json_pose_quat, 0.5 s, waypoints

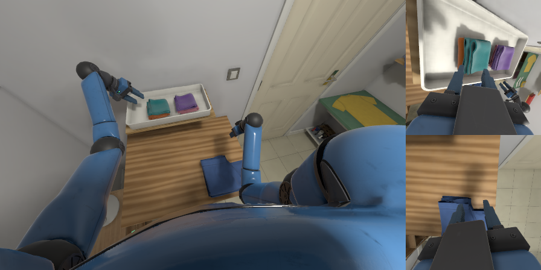R 491 -326 1063, 34 6 -94, 18 -98 0, 45. L 725 174 1253, 18 -49 -85, 0 -87 50, 42. Base. Camera 98 -18 1749, 53 -14 -84, -26 -97 0
{"right": {"position": [0.491, -0.326, 1.063], "rotation": [0.015, -0.981, -0.087, -0.174], "gripper": 0.045}, "left": {"position": [0.725, 0.174, 1.253], "rotation": [0.258, 0.962, 0.025, 0.085], "gripper": 0.042}, "base": [0.000, 0.000, 0.000]}

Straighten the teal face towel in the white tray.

{"right": {"position": [0.491, -0.327, 1.063]}, "left": {"position": [0.738, 0.130, 1.202], "rotation": [0.068, 0.995, 0.007, 0.068]}}
